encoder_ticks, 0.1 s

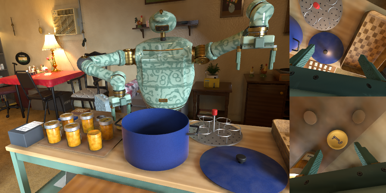R joints 99 45 -105 115 110 -91 51, 444 -189 865, 0 1 -100, -72 69 1, 80. L joints 136 55 -109 73 156 -135 66, 522 435 1143, 0 0 -100, 0 100 0, 110. Torso joints 277. Base. Camera 1428 199 1282, -93 -24 -28, -23 97 -5
3175,2563,858,3351,3299,1017,2625,80,3590,2679,807,2874,3822,513,2803,110,277,0,0,2048

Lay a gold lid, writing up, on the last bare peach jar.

3154,2557,852,3344,3267,1028,2626,80,3590,2679,807,2875,3821,513,2803,110,277,0,0,2048
